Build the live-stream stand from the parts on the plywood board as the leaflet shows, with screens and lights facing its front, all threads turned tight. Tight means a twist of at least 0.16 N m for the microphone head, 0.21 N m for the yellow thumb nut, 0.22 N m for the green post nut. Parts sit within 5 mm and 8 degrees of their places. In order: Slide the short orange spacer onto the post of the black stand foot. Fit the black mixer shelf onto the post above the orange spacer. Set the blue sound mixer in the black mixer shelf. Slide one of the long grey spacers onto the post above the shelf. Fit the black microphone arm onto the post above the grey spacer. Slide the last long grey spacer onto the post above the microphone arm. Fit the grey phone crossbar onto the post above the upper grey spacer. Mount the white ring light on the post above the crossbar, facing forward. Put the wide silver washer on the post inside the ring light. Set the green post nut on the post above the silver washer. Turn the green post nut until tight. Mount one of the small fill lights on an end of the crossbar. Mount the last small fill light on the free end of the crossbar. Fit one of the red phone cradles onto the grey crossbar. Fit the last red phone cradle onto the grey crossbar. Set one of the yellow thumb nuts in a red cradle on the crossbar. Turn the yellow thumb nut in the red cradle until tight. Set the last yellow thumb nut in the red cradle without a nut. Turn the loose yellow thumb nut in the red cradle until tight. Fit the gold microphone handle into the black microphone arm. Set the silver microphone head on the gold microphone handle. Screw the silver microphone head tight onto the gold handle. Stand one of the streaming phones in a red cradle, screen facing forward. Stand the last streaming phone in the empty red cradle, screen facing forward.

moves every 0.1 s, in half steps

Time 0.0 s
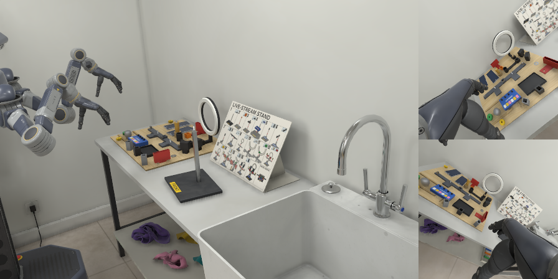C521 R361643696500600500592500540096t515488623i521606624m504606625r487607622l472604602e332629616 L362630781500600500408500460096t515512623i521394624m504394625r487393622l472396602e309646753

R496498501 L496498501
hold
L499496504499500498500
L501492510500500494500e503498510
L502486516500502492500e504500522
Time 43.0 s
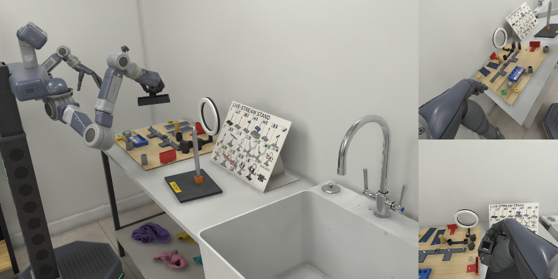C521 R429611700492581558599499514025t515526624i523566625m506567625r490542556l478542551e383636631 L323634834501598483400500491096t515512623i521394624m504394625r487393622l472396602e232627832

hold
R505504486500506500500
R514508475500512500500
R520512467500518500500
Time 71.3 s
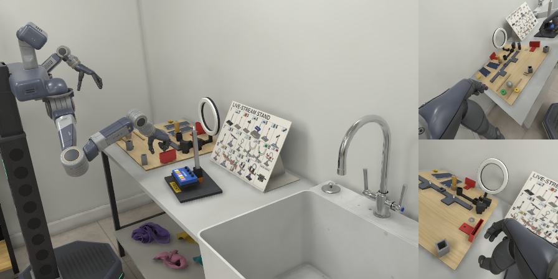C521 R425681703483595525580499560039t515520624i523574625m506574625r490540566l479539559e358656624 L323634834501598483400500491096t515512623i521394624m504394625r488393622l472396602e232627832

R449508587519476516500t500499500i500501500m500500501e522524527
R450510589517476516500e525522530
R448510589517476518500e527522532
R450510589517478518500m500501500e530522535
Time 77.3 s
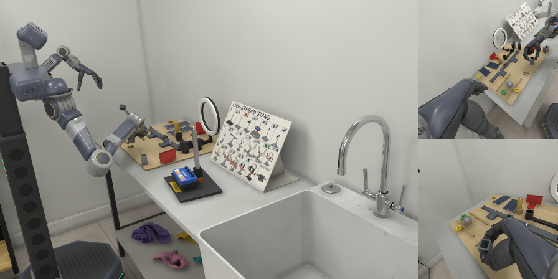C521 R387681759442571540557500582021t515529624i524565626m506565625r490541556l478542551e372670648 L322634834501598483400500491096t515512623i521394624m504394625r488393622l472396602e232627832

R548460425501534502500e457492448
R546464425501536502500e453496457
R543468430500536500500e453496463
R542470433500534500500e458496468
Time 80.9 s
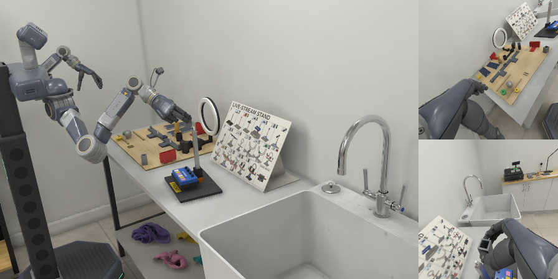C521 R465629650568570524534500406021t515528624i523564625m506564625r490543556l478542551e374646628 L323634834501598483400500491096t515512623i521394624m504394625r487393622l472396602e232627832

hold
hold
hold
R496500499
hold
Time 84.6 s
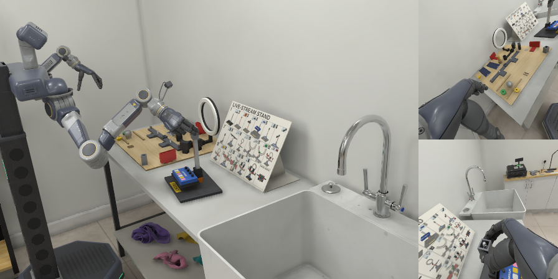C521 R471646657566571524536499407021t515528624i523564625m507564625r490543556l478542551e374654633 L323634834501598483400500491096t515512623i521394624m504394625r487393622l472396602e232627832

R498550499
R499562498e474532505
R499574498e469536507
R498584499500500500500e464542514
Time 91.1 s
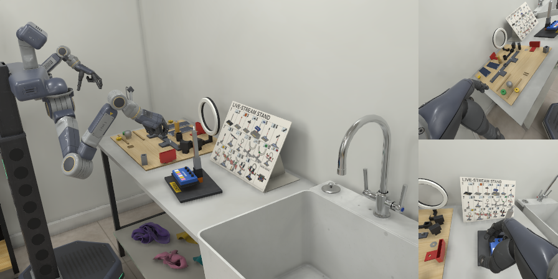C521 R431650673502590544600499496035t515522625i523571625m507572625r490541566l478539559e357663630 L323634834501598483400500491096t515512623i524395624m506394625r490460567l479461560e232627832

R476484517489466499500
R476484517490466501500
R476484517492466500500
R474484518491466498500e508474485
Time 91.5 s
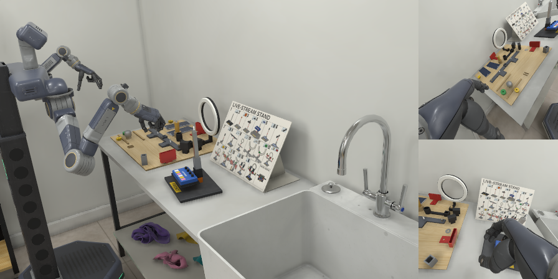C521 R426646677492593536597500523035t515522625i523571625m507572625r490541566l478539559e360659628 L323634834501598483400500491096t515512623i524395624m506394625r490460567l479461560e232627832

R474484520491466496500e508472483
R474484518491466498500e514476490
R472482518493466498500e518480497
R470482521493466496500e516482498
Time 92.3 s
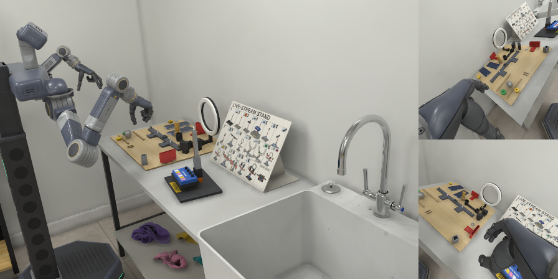C521 R413639686485597516573500569035t515522625i523571625m507572625r490541566l478539559e366648624 L323634834501598483400500491096t515512623i524395624m506394625r490460567l479461560e232627832

R463478523495468495500e509468489
R465478522495472495500e513478496
R470482519496480495500e510480497
R477488515499486496500e503482495
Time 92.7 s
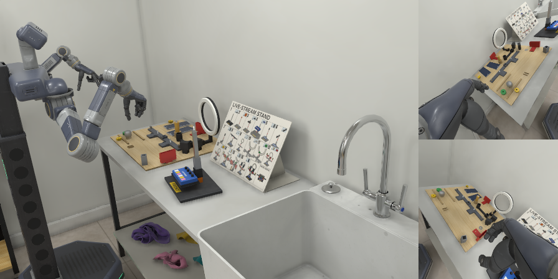C521 R406635690486599510558500581035t515522625i523571625m507572625r490541566l478539559e369642622 L323634834501598483400500491096t515512623i524395624m506394625r490460567l479461560e232627832

R488494508
R494498502
R498498499501500502500
hold
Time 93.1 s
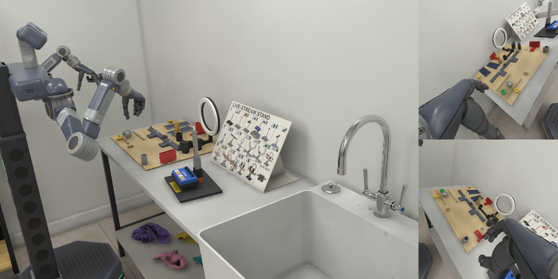C521 R405634691485598510557500582035t515522625i523571625m507572625r490541566l478539559e369641622 L323634834501598483400500491096t515512623i524395624m506394625r490460567l479461560e232627832

hold
B500499500
B501494497
B502484491
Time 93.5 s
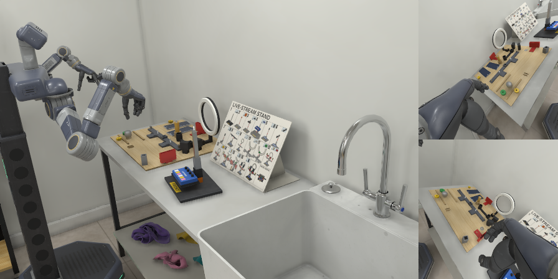C521 R405634690486598510558500582035t515522625i523571625m507572625r490541566l478539559e369641621 L324634833501598482400500492096t515512623i524395624m506394625r490460567l479461560e233627831

B503471485
B504460479
B505452475
B506445471
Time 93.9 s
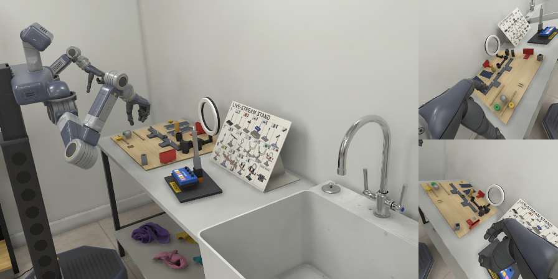C521 R415634666486598511563500578035t515522625i523571625m507572625r490541566l478539559e372641603 L343634814500598483400500499096t515512623i524395624m506394625r490460567l479461560e250627821

B506440468
B506438467
B506438467
B506440469
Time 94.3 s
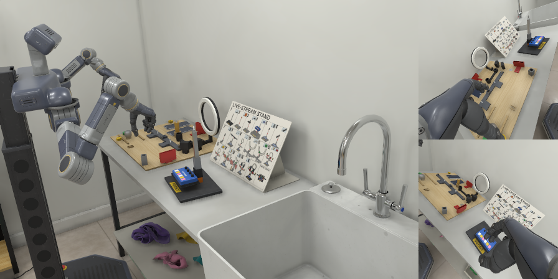C521 R424634631487598512571500571035t515522625i523571625m507572625r490541566l478539559e376641573 L368634785498598483400500509096t515512623i524395624m506394625r490460567l479461560e276627802

B505445471
B504452474
B504460479
B503470485
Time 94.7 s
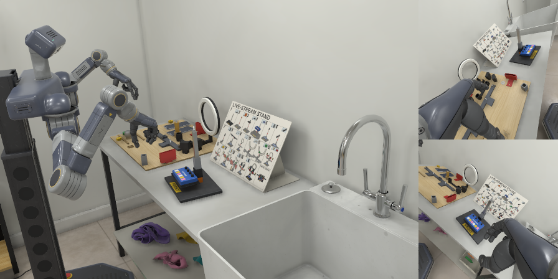C521 R429634604488598514576500566035t515522625i523571625m507572625r490541566l478539559e377641548 L384634762497599483401499516096t515512623i524395624m506394625r490460567l479461560e295627785

B502482490
hold
hold
hold
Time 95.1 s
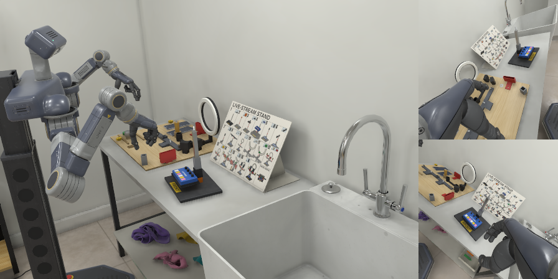C521 R429634601488598513576500565035t515522625i523571625m507572625r490541566l478539559e377641543 L386634760497598483401500517096t515512623i524395624m506394625r490460567l479461560e299627781

hold
hold
hold
hold
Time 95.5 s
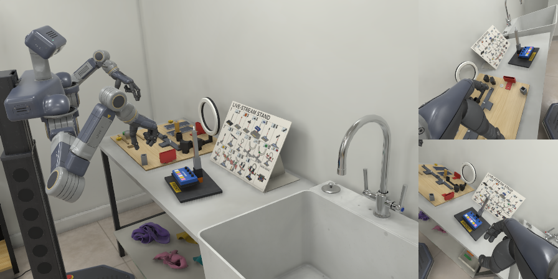C521 R430634600488598513576500565035t515522625i523571625m507572625r490541566l478539559e376641543 L387634759497599483401500517096t515512623i524395624m506394625r490460567l479461560e299627781

hold
L499502502t500499500i500501500m500501500
L509510502498498501500t500491501i500512501m500509500
L522520504496496501500t500489501i500515501m500512500
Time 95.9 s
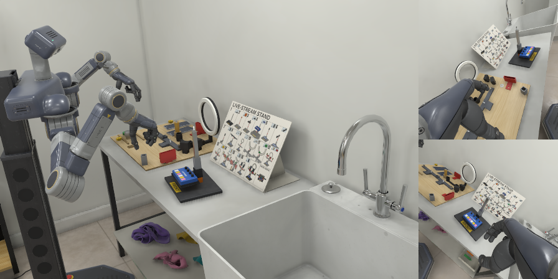C521 R429634601488598513576500565035t515522625i523571625m507572625r490541566l478539559e376641543 L388636760497598482401499516092t515507624i524402625m506399625r490460567l479461560e300627781

L538532508494492500500t500485501i500513500m500512500
L553542512490488501500t500488500i500512500m500512500
L562552514485484500500t500488500i500512500m500512500e533522507
L569558516482480501500t500487500i500513500m500512500
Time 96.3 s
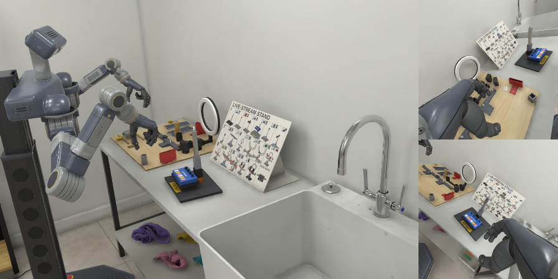C521 R430634601488598513576500565035t515522625i523571625m507572625r490541566l478539559e376641543 L401646762498596472400500506061t515492624i524418625m506414625r490460567l479461560e306632783

L569558516479476500500t500487500i500511500m500512500
L569558516479474498500t500489500i500505500m500511500
L569558516481474497500t500498500i500504500m500505500e532536497
L567556517480474495500t500498500m500504500e532534495
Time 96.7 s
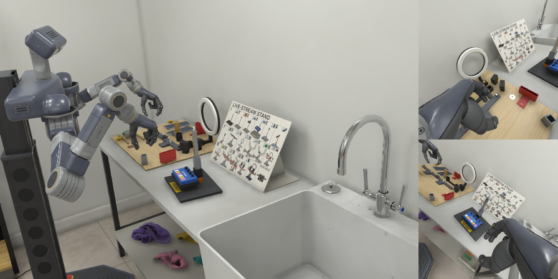C521 R429634601488598513576500565035t515522625i523571625m507572625r490541566l478539559e376641543 L417659765505590457401499488040t515481624i524426625m506425625r490460567l479461560e314640783

L565556517478474494500t500498500i500503500r500500499
L564556515478474494500t501488498i499506499m500506498r500500497l500500498
L566558515479472493500t500497500i500501500m500502500r500500499l500500499
L569560516479472493500t500501500i500498500m500499500r500500501l500500501e533540485
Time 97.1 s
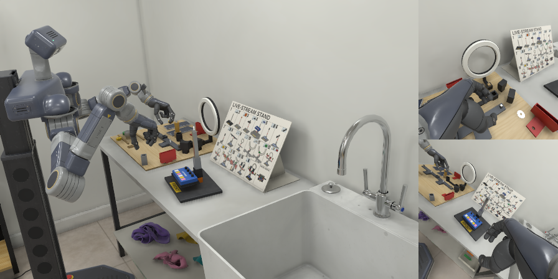C521 R429634601488598513576500565035t515522625i523571625m507572625r490541566l478539559e376641543 L432672768518581445405500468030t516475624i523430625m506429625r490460565l479461559e322649781

L568560514481476493500l500500501e537538484
L566558515483478490500r500500501e540538481
L562554514487480491500e538532481
L553546512490484494500
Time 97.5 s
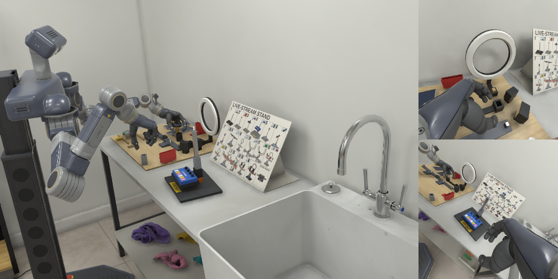C521 R430634601488598513576500565035t515522625i523571625m507572625r490541566l478539559e376641543 L447684771531573439411499455037t515479624i524427625m506427625r490460566l479461560e330657777

L540534510493490496500
L527522507496494495500
L511510503499496498500
L502500501
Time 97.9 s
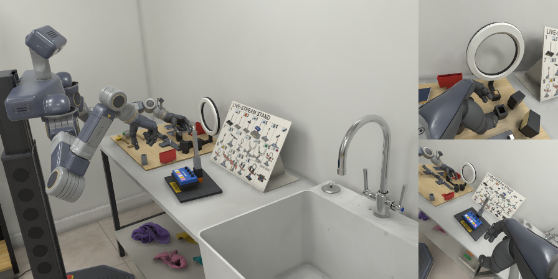C521 R430634601488598513576500565035t515522625i523571625m507572625r490541566l478539559e376641543 L453689772534571438413500451037t515479624i524427625m506427625r490460566l479461560e336660775

hold
hold
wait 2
L504502491
L507504481
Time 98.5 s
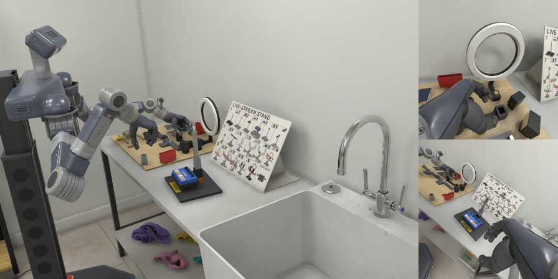C521 R429634601488598513576500565035t515522625i523571625m507572625r490541566l478539559e376641543 L453689772534571438413500451037t515479624i524427625m506427625r490460566l479461560e336660775

L510504476499500498500
L512506476
L512510476
L510510476e508500500
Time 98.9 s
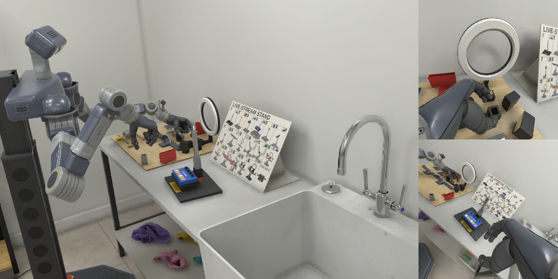C521 R429634600488598513576500565035t515522625i523571625m507572625r490541566l478539559e376641543 L456690766535570438413500451037t515479624i524427625m506427625r490460566l479461560e338661774

L507514481
L505516486
L502520493
L499520498
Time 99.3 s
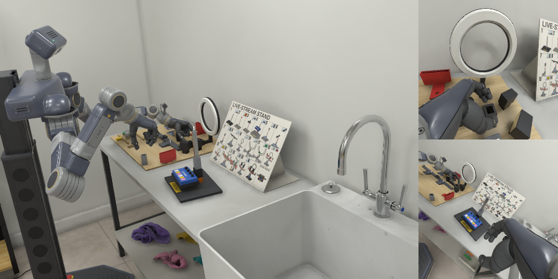C521 R429634600488598513576500565035t515522625i523571625m507572625r490541566l478539559e376641543 L458694763535571438413500451037t515479624i524427625m506427625r490460566l479461560e339662773

L498520501500498500500
L498518501
hold
hold
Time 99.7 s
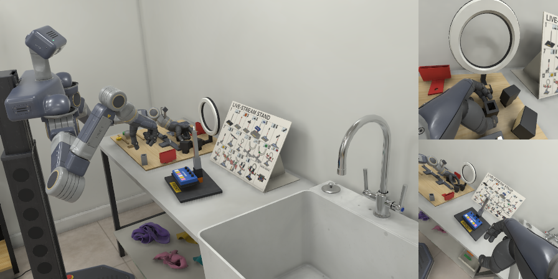C521 R429634601488598513576500565035t515522625i523571625m507572625r490541566l478539559e376641543 L458698764535571438413500450037t515479624i524427625m506427625r490460566l479461560e339664772

hold
Lt500495500i500504500m500504500
hold
Li500504500m500504500
L498500499t500496500i500505500m500505500
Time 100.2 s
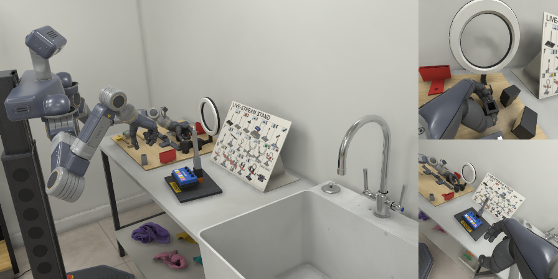C521 R429634600488598513576500565035t515522625i523571625m507572625r490541566l478539559e376641543 L458698764535571439413500450029t515475624i524431625m506431625r490460566l479461560e339664772

Lt500496500
Lt500501500i500501500m501500500
Lt500495498i500501499m500501499r500500499
Lt501489497i499504499m500504498r500500497l501500497
Lt501485496i499506498m499506498
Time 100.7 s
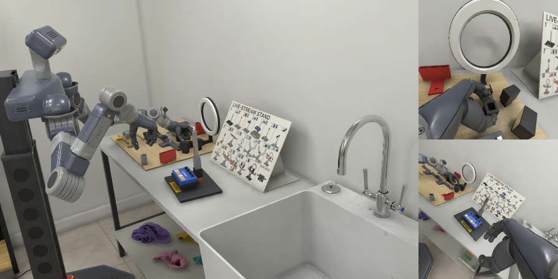C521 R429634600488598513576500565035t515522625i523571625m507572625r490541566l478539559e376641543 L458698763535571439413500450027t515474624i524432625m506432625r490460565l479461559e339664772

Lt501487497r500500497
Li499507498m500506498r500500497l501500497
Lr500500497
Lr500500497
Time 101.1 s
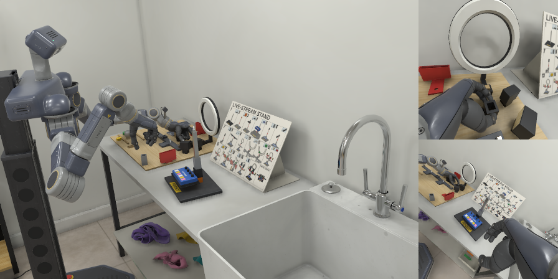C521 R429634600488598513576500565035t515522625i523571625m507572625r490541566l478539559e376641543 L458698763535571439413500450026t515473624i523433625m506432625r491460561l480461555e339664772

Lr500500497l500500498
hold
L500492500
L498482501t501487497r499499498l500499498
L499468498500498500500
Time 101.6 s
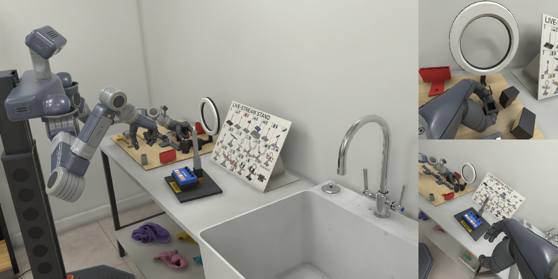C521 R430634601488598513576500565035t515522625i523571625m507572625r490541566l478539559e376641543 L458696763535571439413500450026t515473624i523433625m506432625r490460558l479460552e339663772

L501458496500492500500e496480516
L504450491500484500500e495474518
L509440487500476500500r500498499l500499499
L512434482500472500500
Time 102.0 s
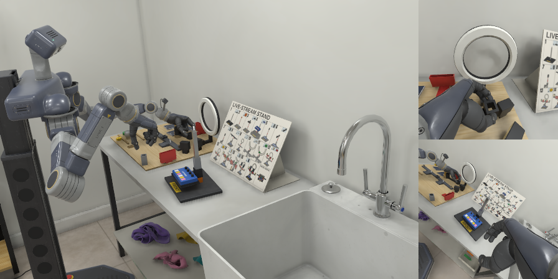C521 R429634601488598513576500565035t515522625i523571625m507572625r490541566l478539559e376641543 L460684762544571444421500438025t515473624i523433625m506432625r490459557l478459551e338658775

L513432480500468500500
L513432478500466500500
L513434480500468500500
L512442484499474498500e537488500
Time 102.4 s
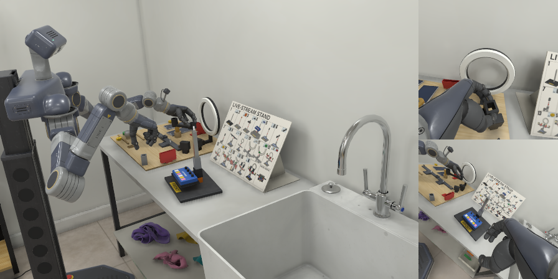C521 R429634600488598513576500565035t515522625i523571625m507572625r490541566l478539559e376641543 L464670757556571456438500421025t515473624i523433625m506432625r490458556l478459551e343657775

L509456489499484498500
L506472492500492500500
hold
L498496499
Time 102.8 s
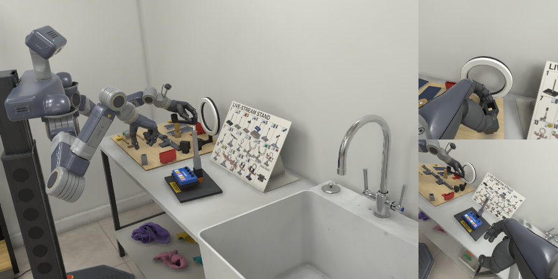C521 R430634600488598513576500565035t515522625i523571625m507572625r490541566l478539559e376641543 L465665756558571460443500418025t515473624i523433625m506432625r490458556l478459551e348655776

hold
hold
B500499501
B499494503
B499487506
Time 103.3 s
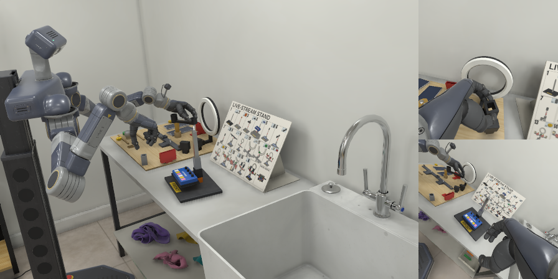C521 R430634600488598513576500565035t515522625i523571625m507572625r490541566l478539559e377641542 L465665756558571460443500418025t515473624i523433625m506432625r490458556l478459551e347655775

L499498496 B498481509
B497475512
B497468515
B497462517
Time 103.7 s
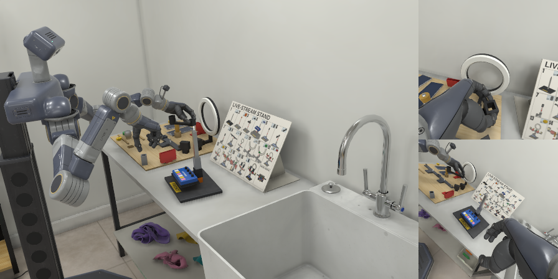C521 R433634593488598513574500568035t515522625i523571625m507572625r490541566l478539559e383641534 L463665751560571462446500416025t515473624i523433625m506432625r490458556l478459551e345655765

B496457520
B496452523
B496448525
B495444527
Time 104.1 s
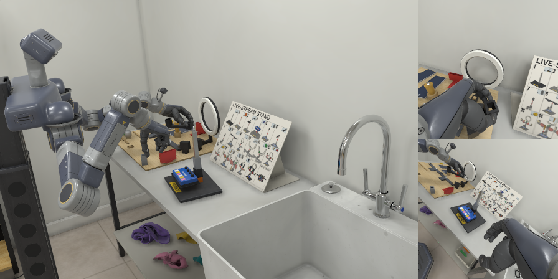C521 R442634580487598512569500573035t515522625i523571625m507572625r490541566l478539559e395641517 L460665739562571466452500412025t515473624i523433625m506432625r490458556l478459551e342655746

B495440528
B495437530
B495435531
B495433532
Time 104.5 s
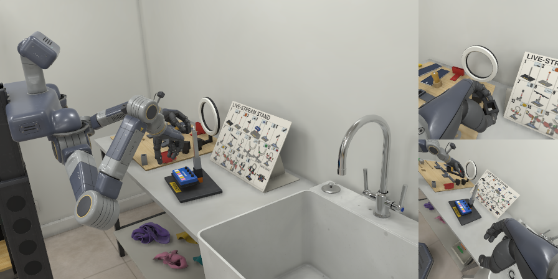C521 R454634564486598511562500579035t515522625i523571625m507572625r490541566l478539559e414641497 L458665724565571472460500408025t515473624i523433625m506432625r490458556l478459551e339655720

B495431533
B494431533
B494431533
B495432532
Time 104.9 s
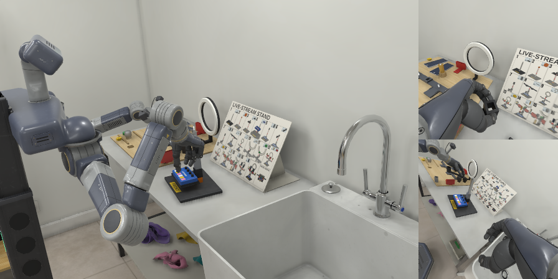C521 R469634548485598509554500584035t515522625i523571625m507572625r490541566l478539559e436641477 L457665707567571479469500405025t515473624i523433625m506432625r490458556l478459551e339655691

B495433532
B495435531
B495438530
B495441528
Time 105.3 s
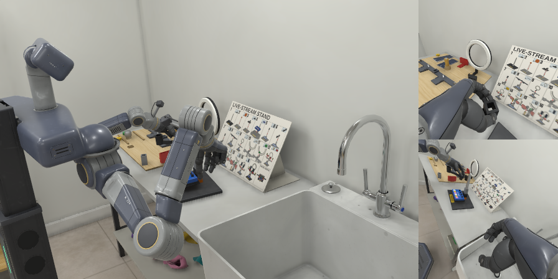C521 R485634534484598508545500589035t515522625i523571625m507572625r490541566l478539559e459641461 L458665691569571485479500402025t515473624i523433625m506432625r490458556l478459551e342655664

B495445526
B495449524
B496453522
B497458520
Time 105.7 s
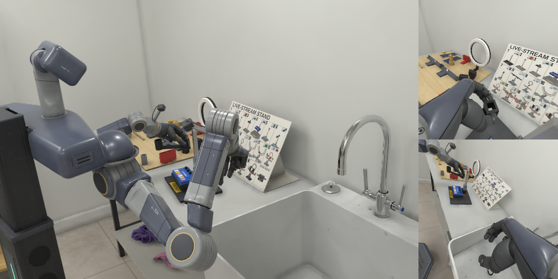C521 R499634523483598507538500592035t515522625i523571625m507572625r490541566l478539559e478641449 L459665678570571491486501401025t515473624i523433625m506432625r490458556l478459551e346655642

B497464517
B497471514
B497477511
B498482509
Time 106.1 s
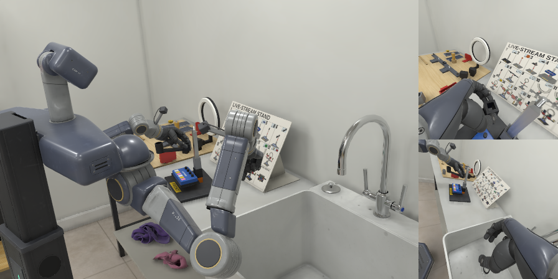C521 R507634518483598506534500594035t515522625i523571625m507572625r490541566l478539559e489641442 L461665671570571494491501400025t515473624i523433625m506432625r490458556l478459551e349655630

B499488506
hold
hold
hold
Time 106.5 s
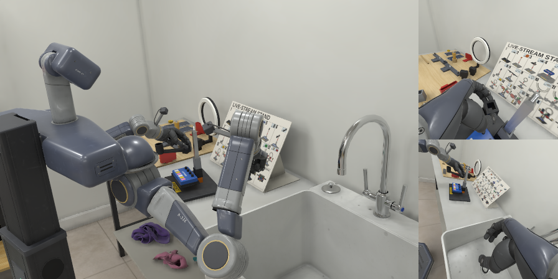C521 R509634517483598506533500594035t515522625i523571625m507572625r490541566l478539559e492641441 L461665669570571495492500400025t515473624i523433625m506432625r490458556l478459551e350655627

hold
Li500506499m499507498r500499499l500499500
hold
hold
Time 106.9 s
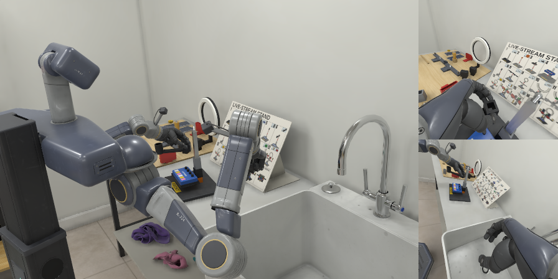C521 R509634517483598506533500594035t515522625i523571625m507572625r490541566l478539559e492641441 L461665670571571494492500400025t515473624i524432625m506432625r490457556l478458551e350655627

hold
hold
L498484499500496500500
L499466498500492500500
